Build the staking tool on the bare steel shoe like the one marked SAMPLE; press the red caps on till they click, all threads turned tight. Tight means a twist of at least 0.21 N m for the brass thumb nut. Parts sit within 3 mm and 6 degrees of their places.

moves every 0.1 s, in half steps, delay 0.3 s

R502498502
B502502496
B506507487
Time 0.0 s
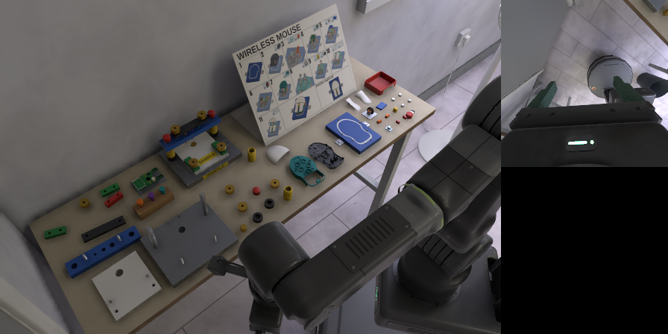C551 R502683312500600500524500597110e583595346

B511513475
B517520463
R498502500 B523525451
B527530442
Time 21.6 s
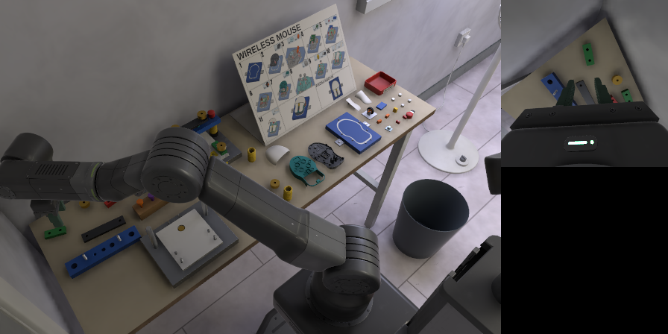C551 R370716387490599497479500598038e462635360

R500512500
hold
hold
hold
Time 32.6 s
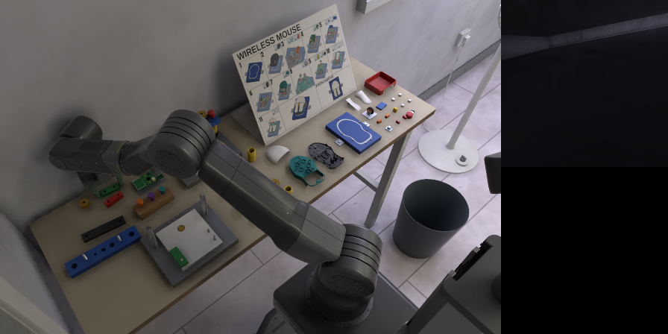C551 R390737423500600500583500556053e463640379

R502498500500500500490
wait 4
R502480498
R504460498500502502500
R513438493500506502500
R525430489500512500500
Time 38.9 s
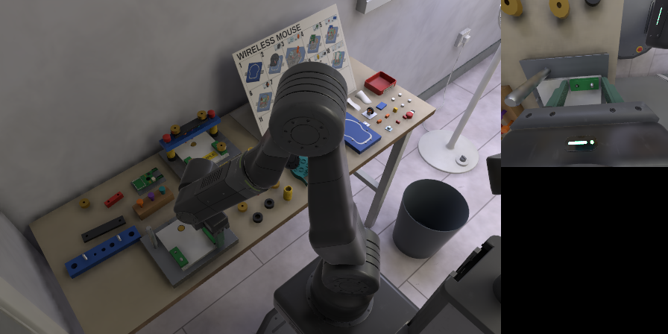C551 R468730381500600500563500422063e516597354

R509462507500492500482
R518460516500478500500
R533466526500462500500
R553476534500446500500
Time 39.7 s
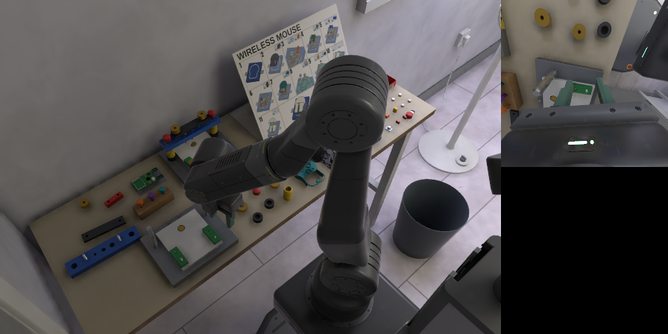C551 R477720387500600500585500448044e529594353

R518514554500446498500
R505520545502458498500
R499524530502472498500
R498526516500486500500
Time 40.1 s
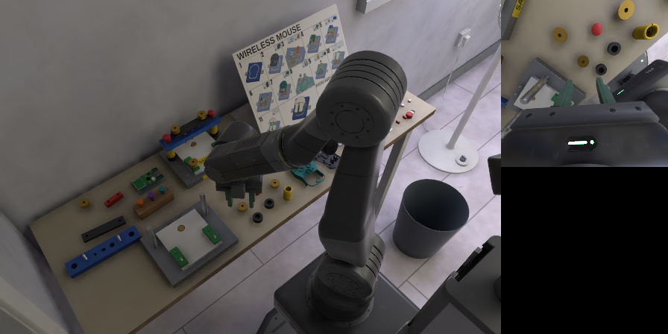C551 R487720399499600499600501497044e534594355

R499522506
hold
hold
hold
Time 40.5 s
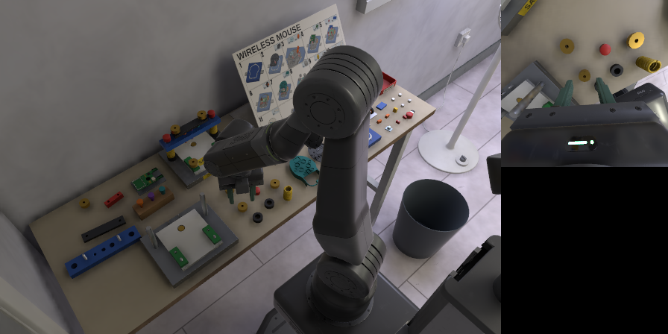C551 R487725405500600500599500514044e527595360

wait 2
R500510500
R502520500
R502530500
R502534500500498500500
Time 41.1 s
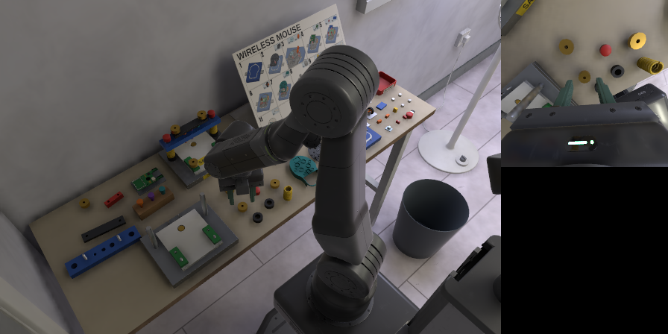C551 R487726405500600500599500514044e526596361

R500530498
R500518498
R502508500
R502502500
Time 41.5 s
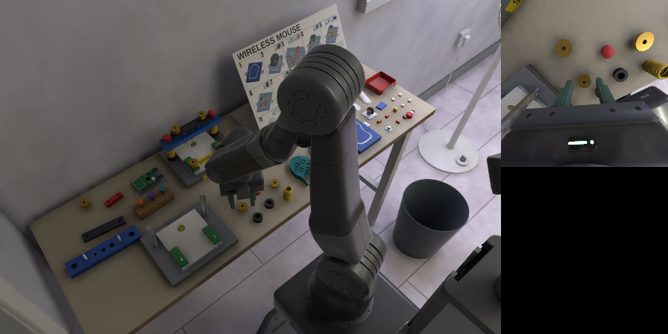C551 R487732405500600500599500515044e520597365

hold
R500498498500500500460
R500498500500500500460
R502498500500500500460
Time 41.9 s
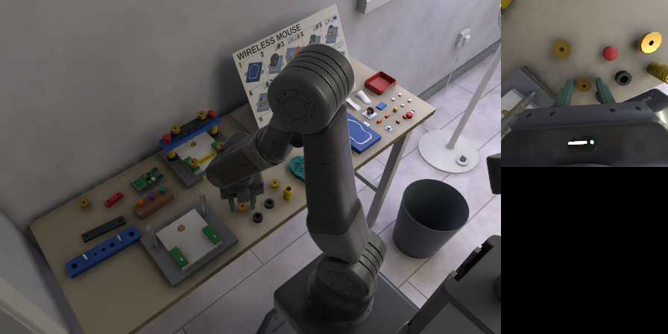C551 R487735405500600500599500515044e518598366

R502500500500500500460
hold
hold
hold
hold
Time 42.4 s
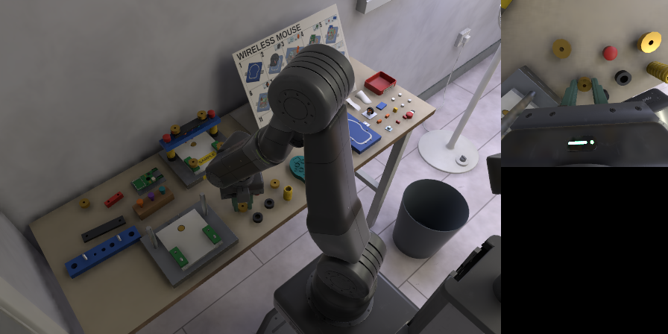C551 R487735405500600500599500515027e518598366

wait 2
R500480500
R498456498500498500500
R495436487500488500500
R488430477500476500500
R478440463500460500500
R467456450500444500500
R460474439500430500500
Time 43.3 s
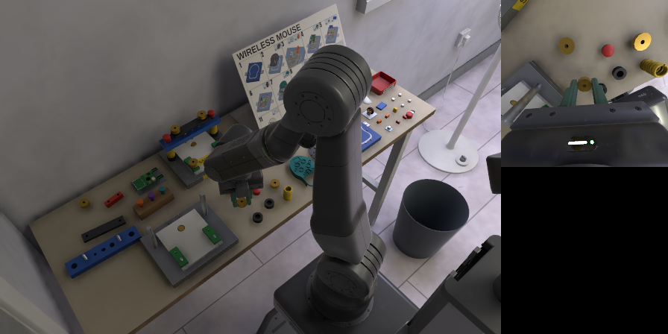C551 R486727404500600500598500519027e525596361

R457488433500424500500
R459498435498428500500
R464504442498436500500
R471512455498448502500
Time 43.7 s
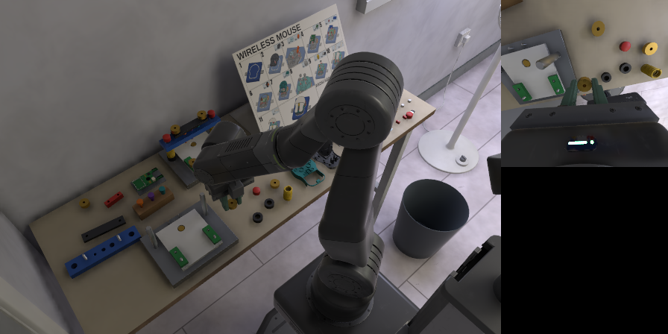C551 R480716394500600501583499556027e533594354

R479518468500462502500
R488524481500478500500
R495524489500490500500
R498514498
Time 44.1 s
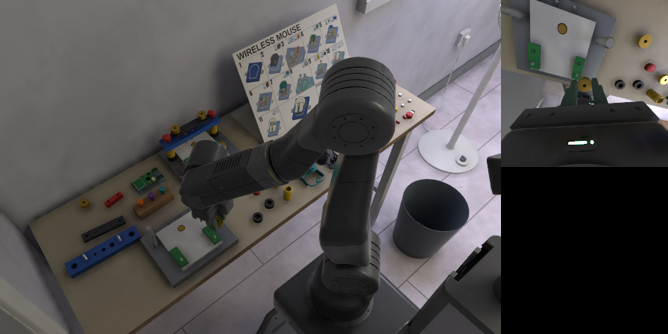C551 R472717381500600500547500588027e531594351

hold
hold
R502500500
hold
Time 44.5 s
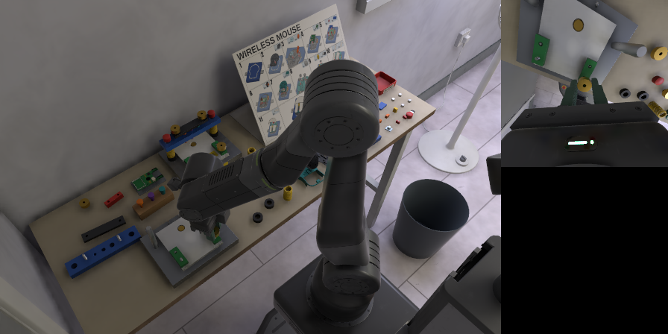C551 R470722378500600500537500593027e526595351

hold
R500498500
hold
R500498500500498500500
hold
R502500500
hold
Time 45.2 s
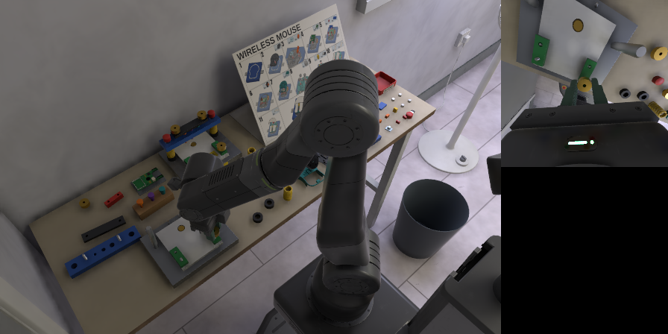C551 R470722378500600500537500593027e526595351

R500502500
R498506500
R498508500
R500508500
R502506500
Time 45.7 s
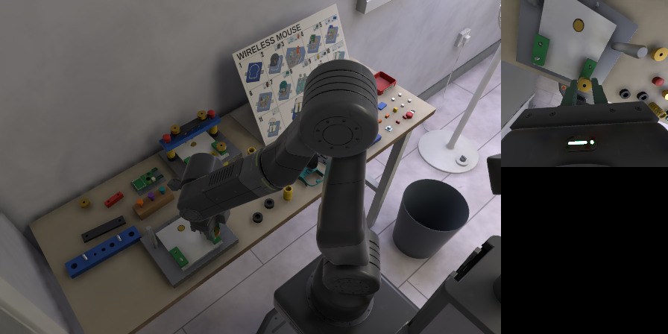C551 R470722378500600500537500593027e526595351

R502506500
R500504500
hold
hold
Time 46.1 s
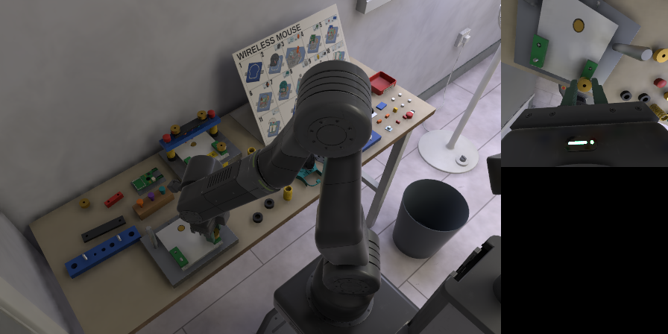C551 R470724378500600500537500593027e524595352

R500502500500544500500
R500502500500586500500
R500502500500602500500
R500502500500604500500
R500502500500604502500
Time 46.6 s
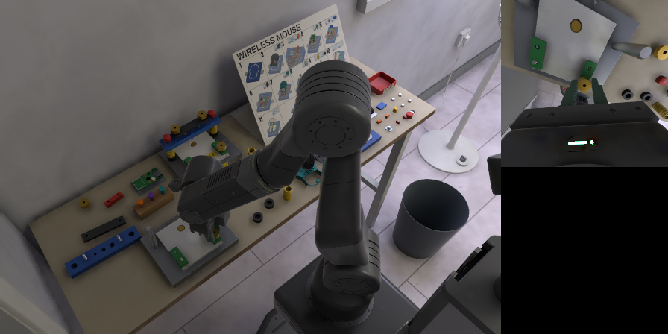C551 R470724378500600500548500588027e523595352

R500502498500602502500
R500502498500602500500
R500502498500604500500
R500502498500604502500
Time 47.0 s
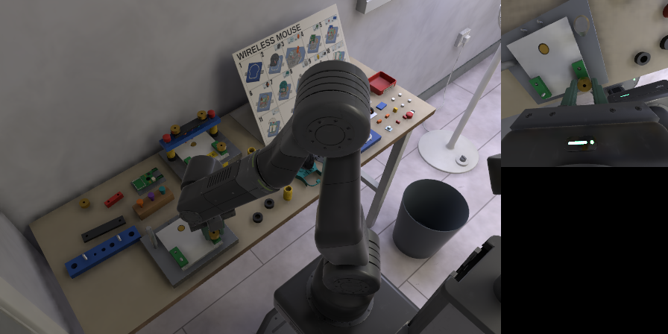C551 R470724378500600500595500530027e524595352

R500502498500604502500
R500502500500604502500
R500502500500604502500
R500502500500604500500
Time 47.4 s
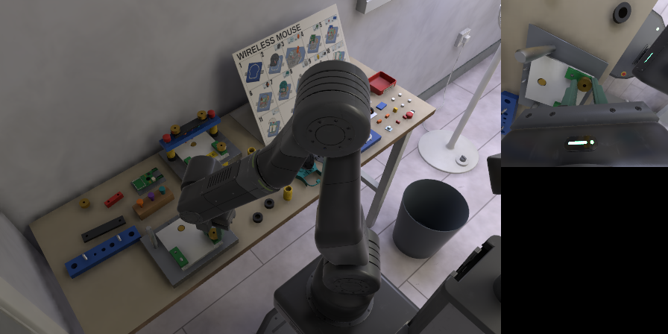C551 R470724378500600500590500455027e524595352

R500502498500596500510
R500502500500560502506
R500502500500522502500
hold
